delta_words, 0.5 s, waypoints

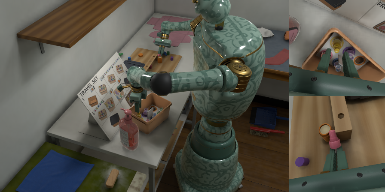R 93 1090 1793, -23 75 -62, -94 -1 34, 5. L -47 1005 1142, 1 100 0, 24 0 97, 28. Base. Camera 1898, -1 63 78, 100 2 0

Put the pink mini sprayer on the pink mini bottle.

R right 8 up 4 tipaway 0 close 5 L right 3 up 10 near 3 ccw 23 open 3 B500500500
